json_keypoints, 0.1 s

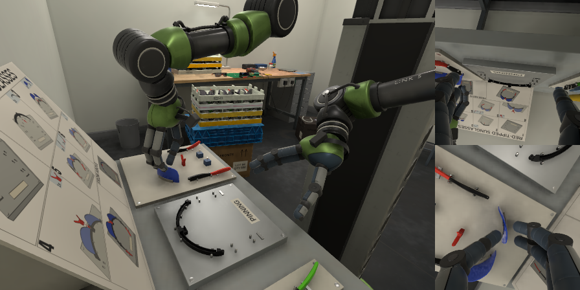R 411 -237 52, 11 3 -99, 91 39 11, 16, tips 0 -17 145, 12 16 147, -12 16 147. L 277 -22 51, 77 -28 -57, 29 95 -6, 126, tips 0 75 145, 12 -74 147, -12 -74 147. Base. Camera 614 184 313, -59 -69 -43, -77 63 4
{"right": {"points": [397.5, -241.0, 170.8, 394.2, -244.0, 49.6, 427.2, -229.9, 53.7], "thumb": [0.0, -17.0, 145.3], "index": [11.5, 16.3, 146.6], "middle": [-11.5, 16.3, 146.9]}, "left": {"points": [184.0, 11.2, 119.4, 298.2, 47.9, 46.4, 255.4, -91.5, 55.5], "thumb": [0.0, 75.2, 145.4], "index": [11.5, -74.1, 146.5], "middle": [-11.5, -74.1, 146.5]}, "base": [0.0, 0.0, 0.000]}

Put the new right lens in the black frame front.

{"right": {"points": [401.9, -240.0, 157.4, 394.2, -243.3, 36.3, 427.6, -229.0, 39.3], "thumb": [0.0, -17.0, 145.2], "index": [11.5, 16.6, 146.9], "middle": [-11.5, 16.2, 146.9]}, "left": {"points": [184.2, 11.2, 119.2, 298.6, 47.9, 46.2, 255.7, -91.5, 55.4]}, "base": [-0.1, 0.1, 0.000]}
